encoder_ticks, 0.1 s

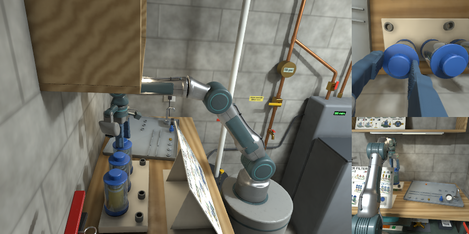R joints -31 32 58 0 90 19, 566 323 190, 0 0 -100, -21 98 0, 53. Torso joints 32. Base. Camera 51 1014 720, 34 -84 -42, -91 -40 7
1695,2410,2712,2050,3070,2261,53,32,0,0,2048

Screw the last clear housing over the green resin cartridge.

1694,2408,2714,2048,3066,2251,54,32,0,0,2048
